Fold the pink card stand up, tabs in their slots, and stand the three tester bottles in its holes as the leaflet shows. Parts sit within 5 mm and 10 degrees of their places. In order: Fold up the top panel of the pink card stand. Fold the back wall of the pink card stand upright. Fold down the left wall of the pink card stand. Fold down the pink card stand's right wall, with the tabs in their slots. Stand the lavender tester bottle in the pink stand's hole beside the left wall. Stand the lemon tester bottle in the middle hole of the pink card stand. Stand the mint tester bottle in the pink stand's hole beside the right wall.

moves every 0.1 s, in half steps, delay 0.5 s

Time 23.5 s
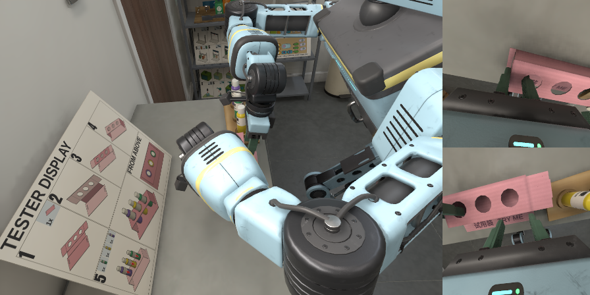C545 R508633378484599499498500600051e508575452 L499644339532595501498500600024e525577275

R500500500
hold
hold
R499520502 L500500500498500499500
R497540501 L498500499497500501500
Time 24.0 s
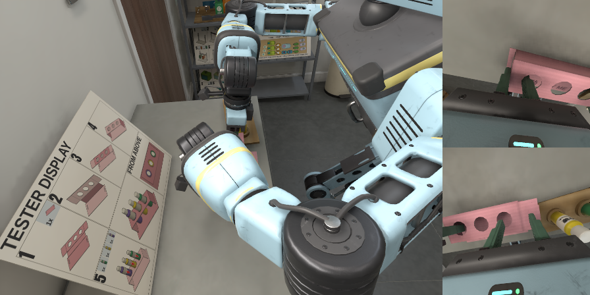C545 R498633382487599500498500600051e509576459 L499644338532595501498500600024e525577275

R495546502 L498502499497500501500
R496542500500502500497e498516495 Le501508498
R496534500
R498528499500500500471
R497516496
R498506495 L502500501
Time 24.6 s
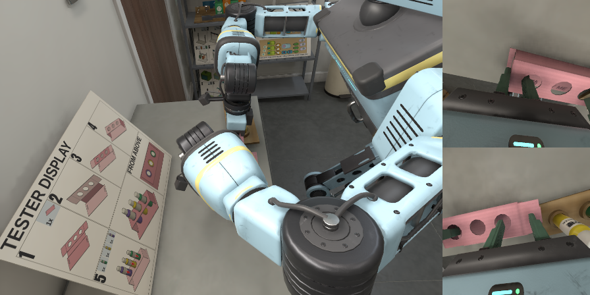C545 R497638383487599500498500600051e509578459 L499644338532595500498501600024e525576275

R499502497
hold
hold
hold
hold
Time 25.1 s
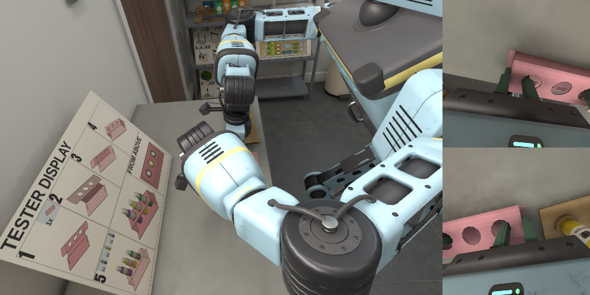C545 R496645382487599500499499600025e508582458 L499644338532595500498501600024e525577275

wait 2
R503504499499500511500 L502504501499502511500
R504508500499500522500 L506508501499502522500
R505508498499500527500 L509508500500502528500
R505508498500500525500 L508506502501502526500
R503508499 L503506502501502514500
R500506500500500504500
L501504503500500500500
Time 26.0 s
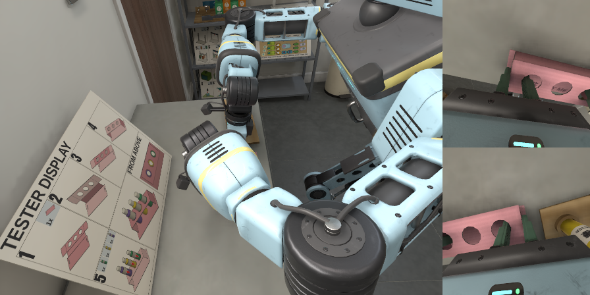C545 R497645382481598500498499600025e508581458 L500645338526596499498502600024e525577275

hold
hold
hold
hold
R498506499500502500511 L501502503500502500514
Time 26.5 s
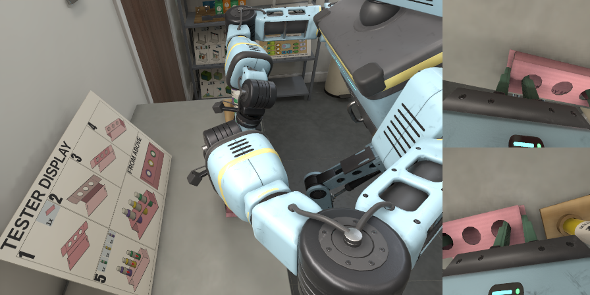C545 R498646382467595500498499600024e508581457 L501646338512599498497502600024e528576271

L501502503500502500512
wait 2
R504486500 L498486499
R513464501 L496464500
R517448503e503464504 L495446497e506480494
R516446504500498500500 L498444495
R507446516500496500519 L509446480500498504500
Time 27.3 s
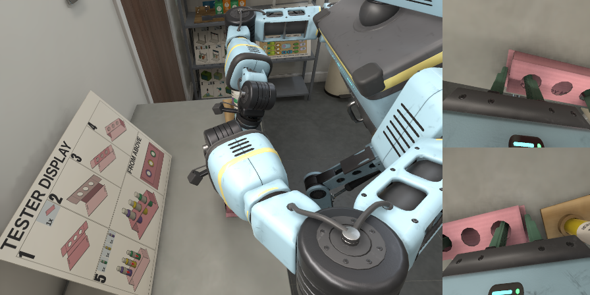C545 R498647382468595500499499600035e508581457 L501647338511599498498502600036e528576271

R495448538501490498500 L525448459501498510500
R480450560501486498500 L539450439501500514500
R471454576502482497500 L547458428502500517500e588502426
R470460582500480496500 L550466423502500517500
R477466586500480496500e538488595 L551470421500500516500
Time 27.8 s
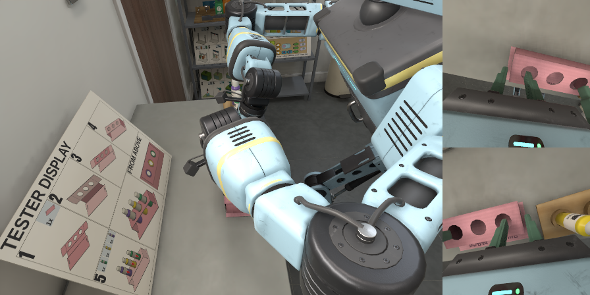C545 R501637382467594500498500600035e509575458 L500637338511599498498502600036e529572270

R491476589501480498500e545488594 L547474428500500516500
R506484595501480498500 L544478435500498516500
R514490597502478497500 L531484453500498512500
R516492598502478497500 L515492478
R516492598500478496500
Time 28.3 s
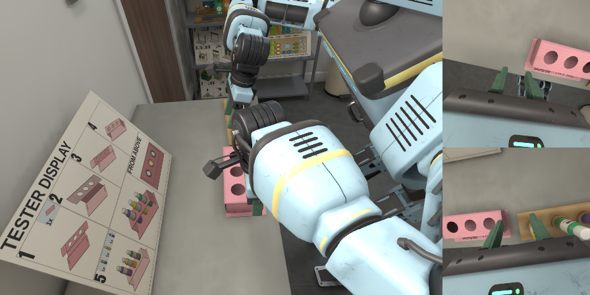C545 R495624399469595496484499599054e514570478 L511624321498600500497500600036e550569254

R517492599501478494500
R517492592502478497500e581510568
R515492580502482497500e573506555
R510496556501488498500
R504500525501494498500
